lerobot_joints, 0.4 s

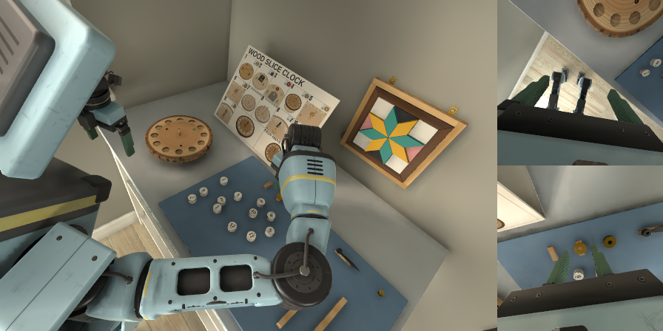R joints 135 68 -87 89 -87 99 -132, 541 -464 47, 0 0 -100, -45 -89 0, 40. L joints 148 10 -76 107 -66 100 -78, 370 -17 161, 0 0 -100, 0 -100 0, 110. Torso joints 226. Base. Camera 62 -487 624, 66 20 -73, 41 -91 12
{"right_j1.pos": 135.1, "right_j2.pos": 67.8, "right_j3.pos": -87.4, "right_j4.pos": 89.1, "right_j5.pos": -87.1, "right_j6.pos": 99.3, "right_j7.pos": -131.7, "right_grip.pos": 37, "left_j1.pos": 147.7, "left_j2.pos": 10.1, "left_j3.pos": -75.6, "left_j4.pos": 107.4, "left_j5.pos": -65.6, "left_j6.pos": 100.2, "left_j7.pos": -78.0, "left_grip.pos": 100, "t1.pos": 225.9, "forward.pos": 0.0, "left.pos": 0.0, "turn_left.pos": 0.0}

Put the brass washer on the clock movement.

{"right_j1.pos": 134.2, "right_j2.pos": 68.2, "right_j3.pos": -87.5, "right_j4.pos": 89.7, "right_j5.pos": -87.4, "right_j6.pos": 98.4, "right_j7.pos": -131.5, "right_grip.pos": 37, "left_j1.pos": 147.7, "left_j2.pos": 10.1, "left_j3.pos": -75.6, "left_j4.pos": 107.4, "left_j5.pos": -65.6, "left_j6.pos": 100.2, "left_j7.pos": -77.9, "left_grip.pos": 100, "t1.pos": 225.9, "forward.pos": -0.1, "left.pos": -0.1, "turn_left.pos": 0.0}
